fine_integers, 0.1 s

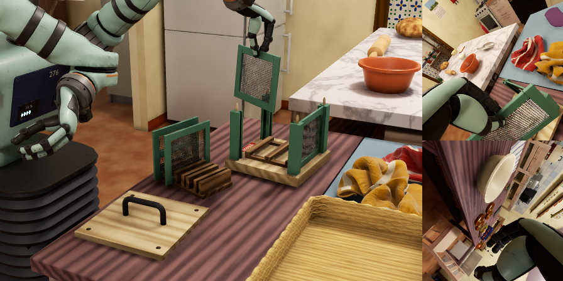R 474 -376 240, -49 -80 -34, 87 -48 -12, 33, tips 12 16 104, 18 62 105, 3 62 105. L 643 150 302, -1 -2 -100, -41 -91 2, 2, tips 13 -31 104, 18 -44 105, 4 -46 105. Base. Camera 1099 -942 564, -43 82 -37, 89 47 0
47435,-37607,23992,18707,12141,-14188,3278,1244,1646,10447,1752,6186,10523,339,6183,10547,64342,14999,30158,30492,-6516,-28,158,1308,-3094,10443,1767,-4409,10548,396,-4614,10502,0,0,0

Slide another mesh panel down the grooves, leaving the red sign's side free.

47427,-37602,23996,18700,12122,-14196,3277,1282,1677,10450,1824,6140,10523,343,6177,10551,65060,16104,30423,30948,-4246,85,0,1552,-4213,10051,1647,-3565,10230,402,-4324,10367,5,-4,0
